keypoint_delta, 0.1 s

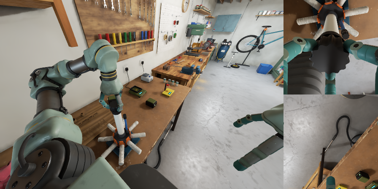R 301 258 109, 0 100 0, -79 0 62, 142, tips 0 -82 147, 71 41 147, -71 41 147. L -130 320 345, -1 100 -1, 31 1 95, 46, tips 0 30 145, 27 -16 146, -27 -17 145. Base. Head 38 36. Camera 673, 0 59 81, 100 0 0

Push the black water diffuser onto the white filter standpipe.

R500500500 L501515500493501484502500512t500468484i460525471m540524472 B500500500
